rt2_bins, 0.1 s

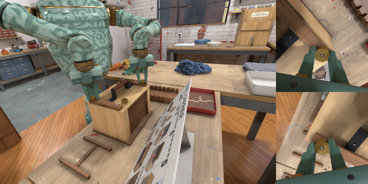R 454 -129 202, -1 1 -100, 38 92 0, 25. L 467 126 204, 0 0 -100, 49 87 0, 25. Base. Camera 962 -253 457, -73 51 -46, 60 80 -7

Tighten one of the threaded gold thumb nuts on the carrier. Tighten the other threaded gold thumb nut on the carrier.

0 128 128 128 128 128 128 219 128 128 128 128 128 115 218 128 128 128
